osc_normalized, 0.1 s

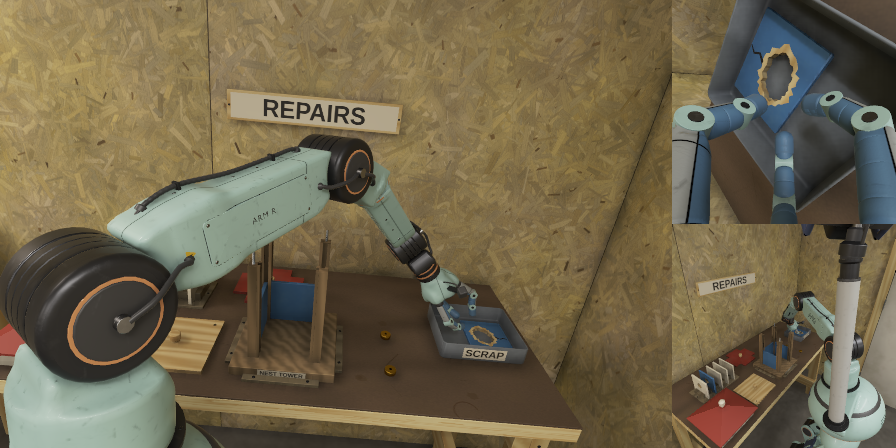R 486 -563 63, 1 -67 -74, 1 74 -67, 34, tips 0 -25 147, 22 13 146, -22 13 146. Base. Camera -339 -224 610, 93 -1 -37, 3 -100 9

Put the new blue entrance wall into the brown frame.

[0.051, 0.075, 0.073, 0.008, 0.002, 0.003, 0.52, 0.000, 0.000, 0.000, 0.000, 0.000, 0.000, 0.000, 0.000, 0.000, 0.000, 0.000, 0.000]
